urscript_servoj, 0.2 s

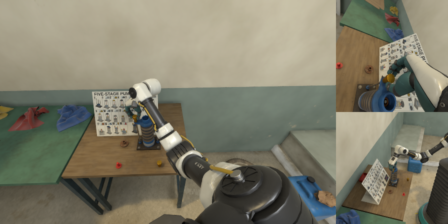R joints 37 17 88 32 -90 -20, 590 -298 244, 1 1 -100, 91 41 1, 19, tips 14 29 124, 24 63 125, 6 64 125, -9 40 58, -21 40 53. Torso joints 444. Base. Head -42 41. Camera 56 -62 756, 57 -50 -65, -67 -75 0
servoj([0.6473, 0.3013, 1.5351, 0.5514, -1.5699, -0.3522])
rq_move(203)
set_thumb([0.014, 0.029, 0.124])
set_index([0.024, 0.063, 0.125])
set_middle([0.006, 0.064, 0.125])
set_ring([-0.009, 0.040, 0.058])
set_little([-0.021, 0.040, 0.053])
set_torso([0.444])
set_base([0.000, 0.000, 0.0000])
set_head([-0.7276, 0.7088])

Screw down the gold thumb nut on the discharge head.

servoj([0.6045, 0.1523, 1.5896, 0.0844, -1.5393, 0.0949])
rq_move(242)
set_thumb([0.017, 0.046, 0.119])
set_index([0.023, 0.056, 0.123])
set_middle([0.006, 0.058, 0.122])
set_ring([-0.010, 0.040, 0.057])
set_little([-0.021, 0.040, 0.051])
set_base([0.000, 0.000, -0.0001])
